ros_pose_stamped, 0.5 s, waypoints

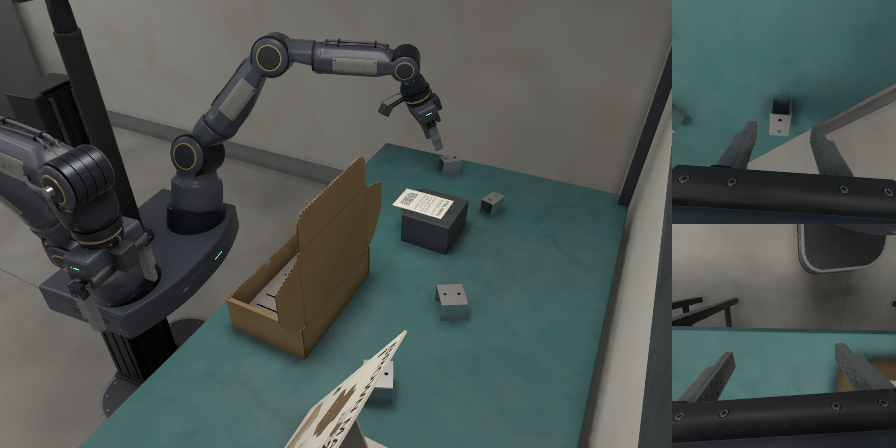R 341 -359 157, 0 0 -100, 0 100 0, 110. L 635 431 102, 31 21 -93, -58 82 0, 58. Base. Camera 903 -762 724, -34 73 -59, 92 40 -4
right_pose: {position: {x: 0.3412, y: -0.3590, z: 0.1571}, orientation: {x: 0.000, y: -1.000, z: 0.000, w: 0.001}}
right_gripper: {position: 0.1100}
left_pose: {position: {x: 0.6350, y: 0.4308, z: 0.1020}, orientation: {x: -0.298, y: 0.935, z: 0.057, w: 0.182}}
left_gripper: {position: 0.0581}
base: {forward: 0.0000, left: 0.0000, turn_left: 0.000}

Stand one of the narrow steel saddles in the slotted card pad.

right_pose: {position: {x: 0.3416, y: -0.3587, z: 0.1570}, orientation: {x: 0.000, y: -1.000, z: 0.000, w: 0.000}}
left_pose: {position: {x: 0.6761, y: 0.4560, z: 0.0539}, orientation: {x: -0.298, y: 0.935, z: 0.057, w: 0.182}}
